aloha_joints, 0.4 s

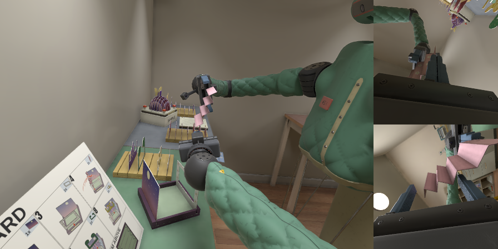R joints 61 58 -64 130 -38 25 43, 585 -33 375, 0 100 -3, -24 -3 -97, 90. L joints 56 57 -72 122 -18 29 -80, 616 41 258, -1 -100 3, 97 -2 -24, 0. Torso joints 713. Camera 694 681 519, -6 -94 -33, -100 3 8
[0.980, 0.989, -1.260, 2.126, -0.307, 0.499, -1.395, 0.00, 1.060, 1.007, -1.110, 2.267, -0.672, 0.444, 0.747, 0.82, 0.713]

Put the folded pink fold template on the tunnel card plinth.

[0.980, 0.989, -1.260, 2.127, -0.307, 0.498, -1.394, 0.00, 1.162, 1.028, -1.226, 2.245, -0.531, 0.430, 1.111, 0.68, 0.713]
